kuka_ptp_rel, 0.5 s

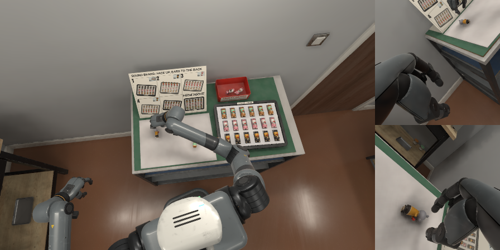R joints 27 24 -38 95 45 -60 -28, 588 -23 969, 18 -1 -98, 37 93 5, 16, tips 17 24 123, 26 69 125, 6 44 75, -13 40 66. L joints -39 64 27 131 84 -58 -23, 387 402 1064, -1 -1 -100, -83 56 0, 19, tips 17 -22 124, 26 -71 125, 6 -43 75, -13 -41 67. Torso joints 812. Base. Camera 129 -20 2093, 33 -13 -93, -39 -92 -1

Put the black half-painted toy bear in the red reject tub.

R: PTP_REL {A1 1.36, A2 -1.47, A3 -1.02, A4 -2.07, A5 -0.59, A6 0.29, A7 0.32}
R: GRIP(15.8)
L: PTP_REL {A1 0.10, A2 0.01, A3 -0.05, A4 -0.24, A5 0.16, A6 -0.01, A7 -0.20}
L: GRIP(19.4)
